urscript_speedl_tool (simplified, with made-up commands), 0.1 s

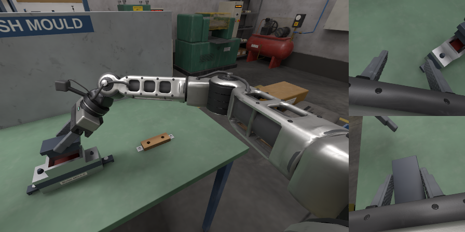R -310 299 300, -71 61 -36, -46 -1 89, 50. L -489 313 217, 18 64 75, 97 0 -23, 70. Base. Camera 1315, 0 58 81, 100 0 0

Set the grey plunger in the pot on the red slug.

right: speedl(in_tool([-0.002, -0.026, 0.040, 0.11, 0.00, -0.04]), a=5)
right: rq_move(163)
left: speedl(in_tool([0.000, 0.000, 0.000, 0.00, 0.00, 0.00]), a=5)
left: rq_move(93)
set_base([0.000, 0.000, 0.00])
